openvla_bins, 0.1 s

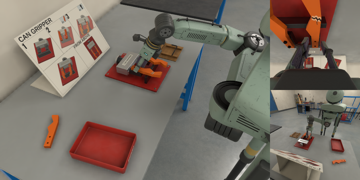R 19 -109 1001, -36 51 78, -44 64 -63, 38. Base. Camera 712, -2 -70 -71

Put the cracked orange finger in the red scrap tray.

128 128 128 128 128 128 24 128 128 128
